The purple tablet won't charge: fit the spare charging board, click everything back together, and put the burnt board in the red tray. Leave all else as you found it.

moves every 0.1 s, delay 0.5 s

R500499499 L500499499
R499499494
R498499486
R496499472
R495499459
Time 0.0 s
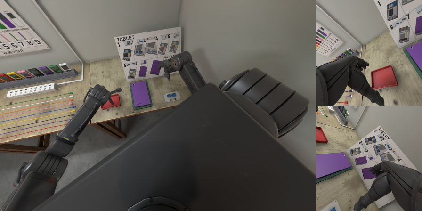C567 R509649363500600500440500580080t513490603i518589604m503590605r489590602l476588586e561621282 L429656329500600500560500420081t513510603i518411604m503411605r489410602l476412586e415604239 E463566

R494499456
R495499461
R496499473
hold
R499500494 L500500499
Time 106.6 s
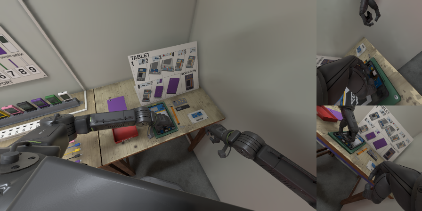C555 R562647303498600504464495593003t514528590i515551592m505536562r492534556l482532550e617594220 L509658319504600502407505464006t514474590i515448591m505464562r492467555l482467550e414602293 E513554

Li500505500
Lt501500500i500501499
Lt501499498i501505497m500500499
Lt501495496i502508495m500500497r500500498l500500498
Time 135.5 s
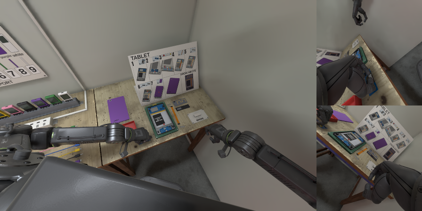C555 R562647303498600504464495593003t514528590i515551592m505536562r492534556l482532550e617594221 L482661303504600502408505462002t514471590i515450592m506463557r491466551l482467546e391591278 E513554

hold
hold
L502493501
L507486503
L520481509500501500500
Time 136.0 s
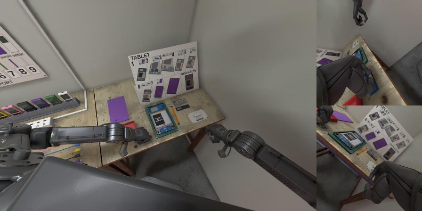C555 R562647303498600504464495593003t514528590i515551592m505536562r492534556l482532550e617594221 L482661303504600502408505462002t515471590i515450592m506463557r492465550l482466546e391590278 E513554

L534482515
L546486521
L552492524500501500500
L553496525500502500500
L551500523
L540505518e538513520
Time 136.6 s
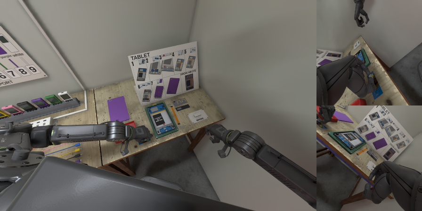C555 R562647303498600504464495593003t514528590i515551592m505536562r492534556l482532550e617594221 L486657305504600502407505462002t515471590i515450592m506463557r492465550l482466546e394592281 E513554

L527509512
L514508506
hold
hold
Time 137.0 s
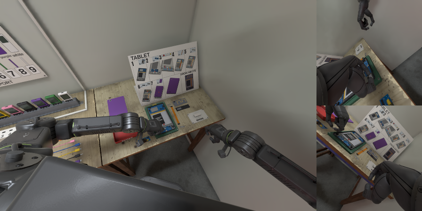C555 R562647303498600504464495593003t514528590i515551592m505536562r492534556l482532550e617594220 L502655313504600501407504464002t515471590i515450592m506463557r492465550l482466546e408600290 E513554

hold
hold
hold
hold
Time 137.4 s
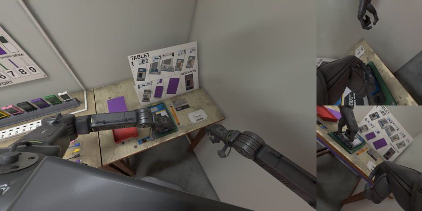C555 R562647303498600504464495593003t514528590i515551592m505536562r492534556l482532550e616594220 L511657317504600501407504464002t515471590i515450592m506463557r492465550l482466546e415602293 E513554

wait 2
L498502499
L497503498
L497503498
hold
L499502499
hold
